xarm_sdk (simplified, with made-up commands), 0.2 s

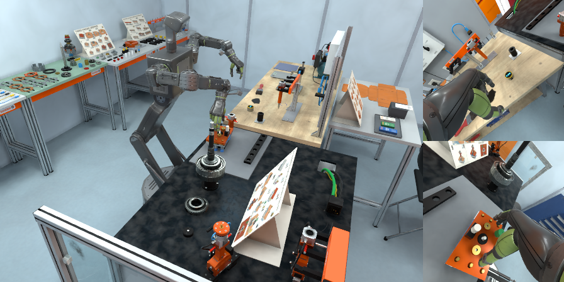R 424 -181 991, 2 7 -100, 8 -100 -6, 96, tips 16 -11 123, 22 105 124, 6 97 126, -10 40 66, -21 39 60. L 317 398 1067, 0 0 -100, -99 17 0, 34, tips 15 -13 124, 15 -80 125, 6 -43 74, -10 -40 66, -21 -39 60. Base. Camera 940 -1587 1834, -31 78 -54, 92 39 3
right.set_servo_cartesian([423.5, -181.3, 991.1, -176.3, -1.3, 4.2])
right.set_gripper_position(850)
right.move_thumb(15.8, -11.1, 123.4)
right.move_index(22.2, 105.1, 124.4)
right.move_middle(5.9, 97.4, 125.7)
right.move_ring(-10.0, 40.4, 66.5)
right.move_little(-21.1, 38.8, 59.6)
left.set_servo_cartesian([316.6, 397.6, 1066.5, 180.0, -0.2, -99.8])
left.set_gripper_position(298)
left.move_thumb(15.3, -13.3, 124.3)
left.move_index(15.4, -80.3, 125.4)
left.move_middle(6.2, -43.4, 74.4)
left.move_ring(-9.7, -40.2, 66.0)
left.move_little(-21.4, -38.8, 59.5)
base.move(0.0, 0.0, 0.0)

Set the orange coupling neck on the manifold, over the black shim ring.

right.set_servo_cartesian([423.5, -181.4, 991.1, -176.3, -1.4, 4.1])
right.move_thumb(15.6, -11.5, 123.4)
right.move_index(23.5, 105.3, 124.4)
right.move_middle(6.4, 106.1, 125.3)
right.move_ring(-10.1, 40.5, 66.5)
right.move_little(-20.7, 38.8, 59.8)
left.set_servo_cartesian([316.6, 397.6, 1066.5, 180.0, -0.2, -99.9])
left.set_gripper_position(299)
left.move_thumb(15.8, -13.5, 124.3)
left.move_index(16.0, -79.8, 124.8)
left.move_middle(6.2, -43.6, 74.8)
left.move_ring(-9.7, -40.3, 66.3)
left.move_little(-21.2, -38.9, 59.4)
